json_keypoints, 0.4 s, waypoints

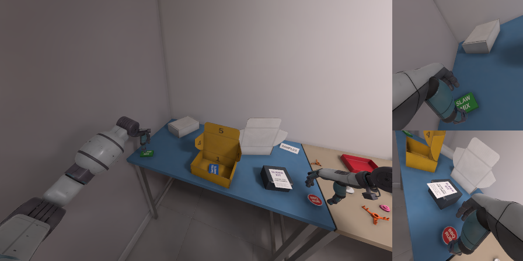R 657 -438 961, 0 -1 -100, 83 56 0, 71, tips 22 12 153, 30 104 155, 6 104 155. L 748 534 963, -1 -1 -100, -93 -36 1, 68, tips 21 -14 154, 30 -102 155, 6 -102 155. Base. Head 15 33. Camera 143 23 1547, 81 22 -54, 26 -97 0
{"right": {"points": [656.9, -437.1, 1081.0, 619.3, -463.7, 961.2, 695.1, -413.0, 960.8], "thumb": [21.6, 12.1, 153.2], "index": [30.0, 103.6, 154.8], "middle": [5.7, 103.9, 154.5]}, "left": {"points": [748.6, 535.5, 1082.9, 706.7, 518.0, 963.4, 789.1, 549.5, 962.4], "thumb": [21.2, -13.8, 153.7], "index": [30.2, -102.4, 154.8], "middle": [5.7, -102.4, 154.6]}, "base": [0.0, 0.0, 0.000], "head": [0.260, 0.575]}

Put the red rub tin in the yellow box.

{"right": {"points": [655.1, -437.5, 1021.6, 617.3, -464.1, 901.8, 693.4, -413.1, 901.5], "thumb": [21.6, 11.9, 153.2], "index": [30.0, 103.8, 154.8], "middle": [5.7, 104.1, 154.5]}, "left": {"points": [752.4, 536.6, 1081.4, 710.8, 519.6, 961.7, 792.5, 552.4, 961.0], "thumb": [21.1, -13.8, 153.7], "middle": [5.7, -102.2, 154.6]}}
